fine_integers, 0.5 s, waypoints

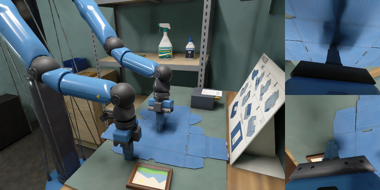R 605 -172 902, 0 -1 -100, -21 98 -1, 0. L 627 20 906, 5 -26 -97, 99 12 2, 0. Base. Camera 899 -533 1320, -49 78 -39, 86 51 -5
60471,-17223,90168,-3321,31219,-108,0,62720,2049,90646,19441,21827,-2400,0,0,0,0

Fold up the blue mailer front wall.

60628,-16187,91688,-3357,31270,-33,0,62616,2086,89440,19494,21907,-2526,47,1,-17,-9
